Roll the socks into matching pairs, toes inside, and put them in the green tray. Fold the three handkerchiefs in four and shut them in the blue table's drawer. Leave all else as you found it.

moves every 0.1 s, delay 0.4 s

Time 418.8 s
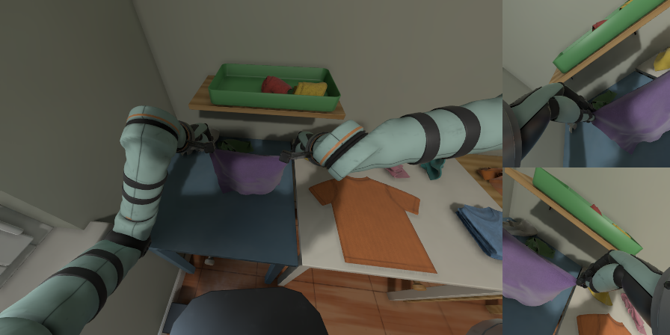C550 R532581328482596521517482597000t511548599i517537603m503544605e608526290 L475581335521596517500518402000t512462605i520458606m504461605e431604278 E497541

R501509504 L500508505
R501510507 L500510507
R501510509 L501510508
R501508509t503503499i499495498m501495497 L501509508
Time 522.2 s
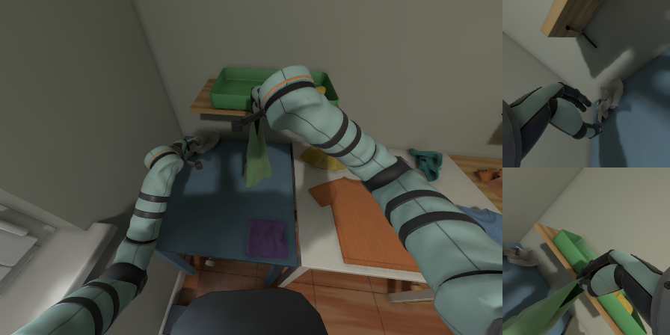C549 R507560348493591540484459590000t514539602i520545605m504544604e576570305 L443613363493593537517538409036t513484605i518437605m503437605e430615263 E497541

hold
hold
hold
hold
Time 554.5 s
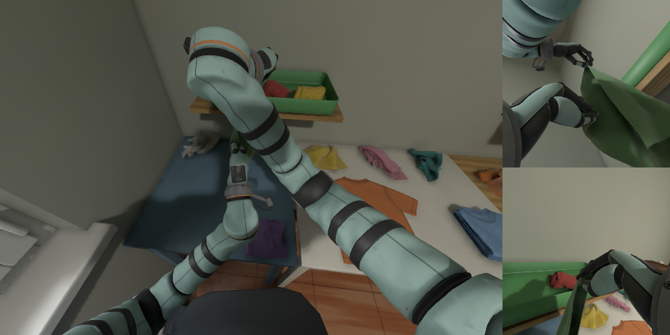C549 R508541354492571570576459551000t514540602i520545605m504544603e538578299 L493579336487527595505596473000t512466605i519460605m503461605e445623249 E497541

R510511492495492498500 L491500498488503497500e493497508
R507508494496494498500 L494500498491502498500e495497507
R505504495497496499500 L496499498494501499500e496498506
R503502496499498499500 L498499498497501499500
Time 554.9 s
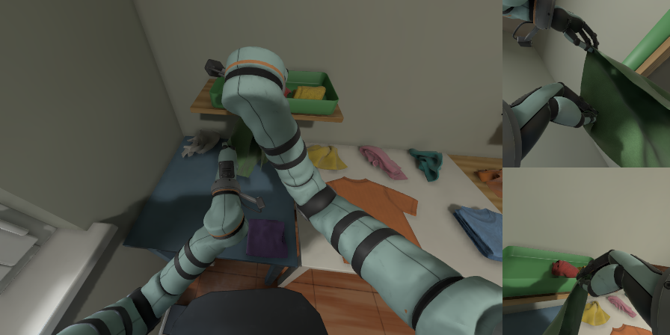C549 R513548350485577561565461565000t514540601i520545605m504544603e542586297 L488580335494549587507587452000t512466605i519460605m503461605e442622251 E497541

hold
R500498499500500500500
hold
hold
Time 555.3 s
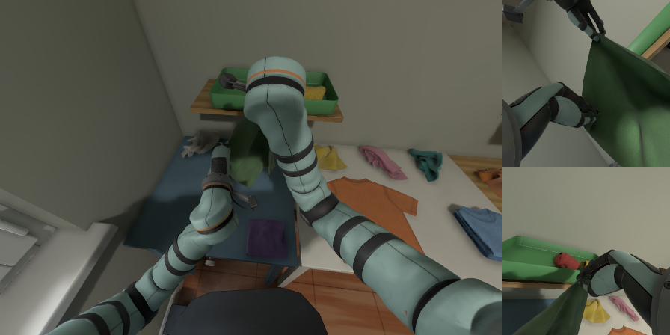C549 R515551348482580557560463571000t514540601i520545605m504544604e544589296 L486581334498557582507582443000t512466605i519460605m503461605e440621253 E497541

hold
hold
hold
hold
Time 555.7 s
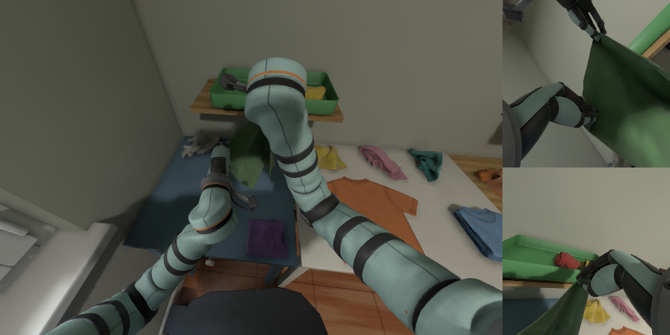C549 R515551348482580557560463571000t514540601i520545605m504544604e544589296 L486581334498557582507582443000t512466605i519460605m503461605e440621253 E497541

hold
hold
hold
hold
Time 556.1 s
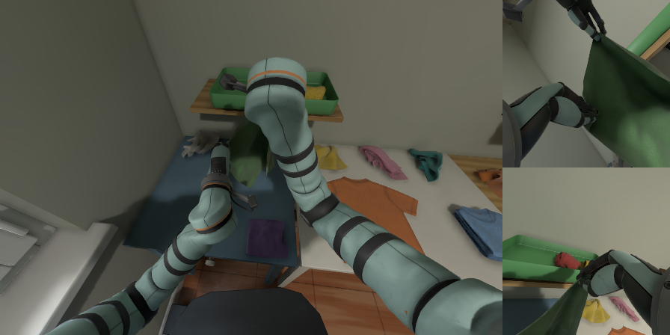C549 R515551348482580557560463571000t514540601i520545605m504544604e544589296 L486581334498557582507582443000t512466605i519460605m503461605e440621253 E497541

hold
hold
hold
hold
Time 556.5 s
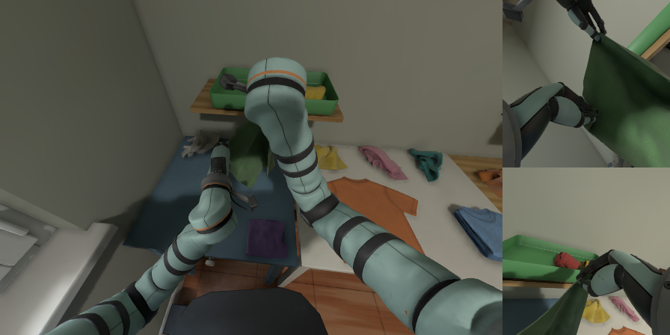C549 R515551348482580557560463571000t514540601i520545605m504544604e544589296 L486581334498557582507582443000t512466605i519460605m503461605e440621253 E497541

hold
R502501498499498500500 L499498500498500500500e499498504
R504504496498497499500 L497499501495501499500e498497507
R508509494497496499500 L495499502492502498500e497496510
R510513492496494498500 L494499503490502498500e497494513
R511516491495492497500 L493498504488502497500e500493515
